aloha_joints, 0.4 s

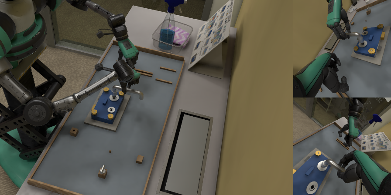R joints 54 14 -44 86 68 -85 -45, 493 33 884, 1 -1 -100, -4 100 -1, 13, tips 15 33 124, 24 61 125, 6 61 125, -10 42 56, -22 42 51. L joints 18 56 -21 125 54 -66 7, 440 191 861, -1 0 -100, -82 57 1, 24, tips 16 -20 107, 17 -74 107, 6 -44 74, -10 -40 66, -22 -39 59. Torso joints 246. Base. Camera 766 -883 1838, -13 68 -72, 96 27 8
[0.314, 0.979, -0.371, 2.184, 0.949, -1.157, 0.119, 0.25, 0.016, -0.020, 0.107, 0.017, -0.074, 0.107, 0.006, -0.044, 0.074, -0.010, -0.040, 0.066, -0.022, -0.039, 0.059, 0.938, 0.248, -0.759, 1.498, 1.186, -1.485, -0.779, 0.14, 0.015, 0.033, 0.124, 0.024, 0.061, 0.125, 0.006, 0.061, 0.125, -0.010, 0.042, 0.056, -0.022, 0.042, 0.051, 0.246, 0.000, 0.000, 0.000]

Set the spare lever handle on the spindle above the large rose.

[0.314, 0.979, -0.371, 2.185, 0.948, -1.157, 0.119, 0.26, 0.016, -0.020, 0.107, 0.017, -0.074, 0.107, 0.006, -0.044, 0.074, -0.010, -0.040, 0.066, -0.021, -0.039, 0.059, 0.924, 0.250, -0.765, 1.491, 1.180, -1.469, -0.791, 0.00, 0.017, 0.051, 0.118, 0.023, 0.053, 0.122, 0.006, 0.052, 0.122, -0.011, 0.042, 0.057, -0.021, 0.041, 0.051, 0.246, 0.000, 0.000, 0.000]
